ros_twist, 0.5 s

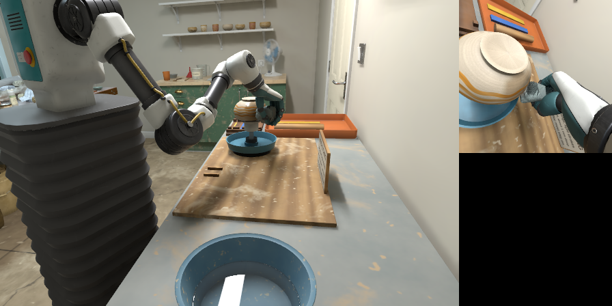R 441 -401 145, -4 -8 -100, 94 -35 -1, 0, tips 15 47 121, 22 59 125, 4 55 124, -13 51 122, -28 54 109. Base. Camera -405 -890 412, 73 58 -36, 60 -80 -5

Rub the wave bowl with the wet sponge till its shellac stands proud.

twist: {linear: {x: -0.070, y: 0.055, z: -0.055}, angular: {x: 0.20, y: -0.09, z: -0.36}}
gripper: {position: 0.000}
thumb: {thumb_x: 0.000, thumb_y: 0.000, thumb_z: 0.000}
index: {index_x: 0.000, index_y: 0.000, index_z: 0.000}
middle: {middle_x: 0.000, middle_y: 0.000, middle_z: 0.000}
ring: {ring_x: 0.000, ring_y: 0.000, ring_z: 0.000}
little: {little_x: 0.000, little_y: 0.000, little_z: 0.000}
cmd_vel: {linear: {x: 0.000, y: 0.000}, angular: {z: 0.000}}
